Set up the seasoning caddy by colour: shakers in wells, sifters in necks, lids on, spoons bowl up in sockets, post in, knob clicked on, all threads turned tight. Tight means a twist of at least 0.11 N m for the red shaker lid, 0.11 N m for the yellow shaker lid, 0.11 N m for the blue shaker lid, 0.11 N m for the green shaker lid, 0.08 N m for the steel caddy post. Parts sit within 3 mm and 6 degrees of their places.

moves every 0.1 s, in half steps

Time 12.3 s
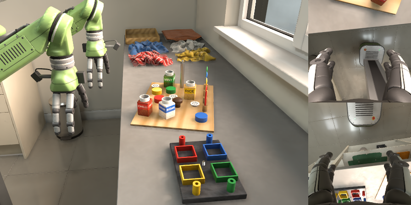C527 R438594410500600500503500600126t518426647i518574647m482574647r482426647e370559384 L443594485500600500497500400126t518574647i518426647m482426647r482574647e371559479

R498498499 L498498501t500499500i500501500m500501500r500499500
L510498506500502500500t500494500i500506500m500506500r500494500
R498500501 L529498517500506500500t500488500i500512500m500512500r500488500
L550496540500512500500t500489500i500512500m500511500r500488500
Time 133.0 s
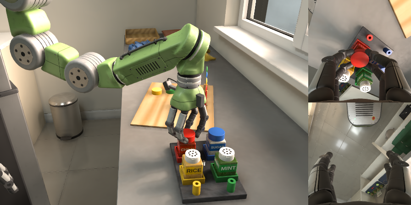C527 R410594333500600500577500564126t518426647i518574647m482574647r482426647e346559366 L519604399500600500584500554024t519520646i518479646m482478646r482522646e449565422

L498502499500610500500i503505499m502507498r503492498
L498502499500608500500i503505499m502507498r503492498
L498502501500608500500i503505499m502507498r503492498
L498502501500610500500i503505499m502507498r503492498
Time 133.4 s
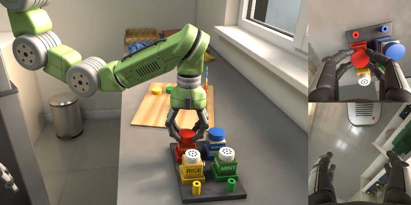C527 R410594333500600500577500564126t518426647i518574647m482574647r482426647e346559366 L519604399500600500597500477024t519520646i518479646m482477646r482521646e450568421

L498502499498610501500i503505499m502507498r503492498
L498502499498608501500i503505498m502507498r503492498
L498500499500588500500t499498499i502503499m501504499r501496499
L498498499500546500500t500499500i500501500m500501500r500499500
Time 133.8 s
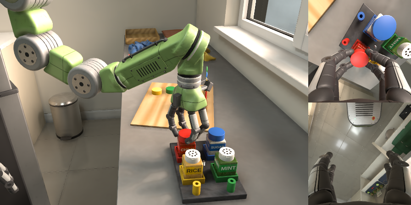C527 R410594333500600500577500564126t518426647i518574647m482574647r482426647e346559366 L519604399500600500559500420025t519520646i518479646m482477646r482521646e451569421

Lt500501500i500499500m500499500r500501500
Lt500502500i500498500m500499500r500502500
L496500501500480500500t500503500i500498500m500498500r500502500
L496500501500438500500t500503500i500497500m500497500r500503500
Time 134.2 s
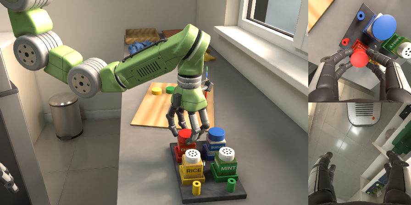C527 R410594333500600500577500564126t518426647i518574647m482574647r482426647e346559366 L519604399500600500567500426029t520522646i518476646m482475646r482524646e451569421

L496498501500406500500t499507500i500496500m500495500r500504500
L498498501500396500500i500496500m500497500
L498498501499394498500t499504500m500499500
L498498501501394498500
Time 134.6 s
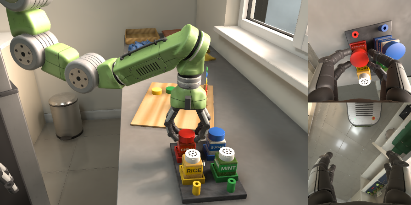C527 R410594333500600500577500564126t518426647i518574647m482574647r482426647e346559366 L519604399500600500600500495040t519528646i518472646m482471646r482527646e449565422

L496498499500394500500
L498498499500394500500
L498498501500396500500
L498498501500396500500
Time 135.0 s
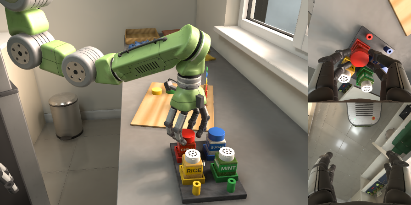C527 R410594333500600500577500564126t518426647i518574647m482574647r482426647e346559366 L519604399500600500574500567040t518528646i518472646m482471646r482527646e448561422

L496498501500394500500
L498498501500394500500
L498498501500394500500
L498498501500394500500
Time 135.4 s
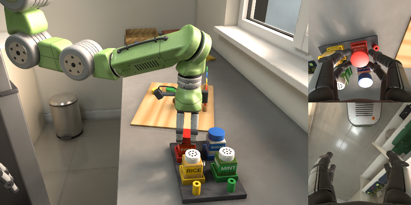C527 R410594333500600500577500564126t518426647i518574647m482574647r482426647e346559366 L519604399499600500504500600040t518528646i518472646m482472646r482528646e447556422

L498498501499394498500
L498498501499394498500e498492501
L496498501500394500500
L496498501500396500500e502500499
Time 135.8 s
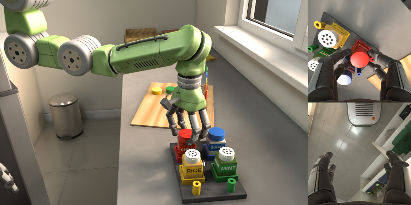C527 R410594333500600500577500564126t518426647i518574647m482574647r482426647e346559366 L519604399500600500431500573040t518528646i518472646m482472646r482528646e446553422

L498498501500396500500e502504499
L498498501500394500500e502504499
L498496501500392500500e500500500
L496498501500394500500e500502500
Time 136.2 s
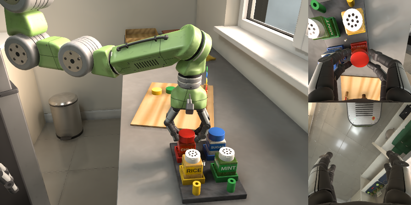C527 R410594333500600500577500564126t518426647i518574647m482574647r482426647e346559366 L519604399499600500400499502040t518528646i518472646m482472646r482528646e447553422

L498498501499396498500e500502500
L498500501499394498500e500500500
L498498501500394500500e500500500
L496498501500394500500
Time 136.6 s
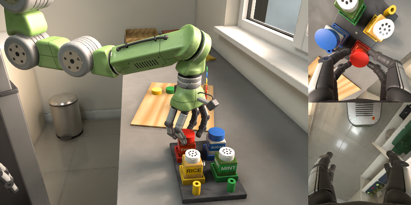C527 R410594333500600500577500564126t518426647i518574647m482574647r482426647e346559366 L519604399500600500428500431040t518528646i518472646m482472646r482528646e447554423

L498498501500392500500t500496500i500505500m500504500r500495500e500500500
L496498501500394500500e502504499
L498498501500414500500m500504500r500495500
L498498499500456500500t500496500i500504500m500504500r500495500
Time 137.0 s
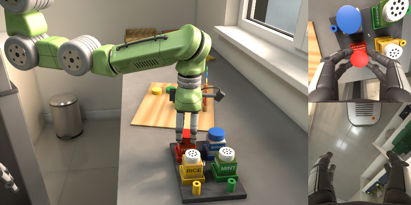C527 R410594333500600500577500564126t518426647i518574647m482574647r482426647e346559366 L519604399500600499488499401032t518524646i518476646m482475646r482523647e446553423

L498498501502488499500i500499500m500504500r500501500
Lt500496500i500499500m500504500r500501500
Lt500500501i500502499m500501500r500497499
Lt500497499i500508498m500505498r500490497
Lt500496498i500509498m500506498r500490497
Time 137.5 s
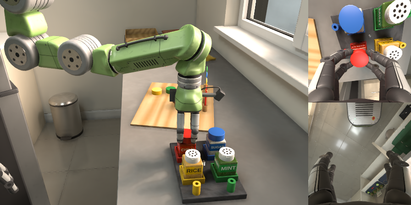C527 R410594333500600500577500564126t518426647i518574647m482574647r482426647e346559366 L519604399500600500489500401029t519522647i518477646m482477646r482522646e446552423

L498498501498520501500m500506498r500491498
L498498501498562501500i500506499
L498498501499592498500e504524499
L496498501499604498500
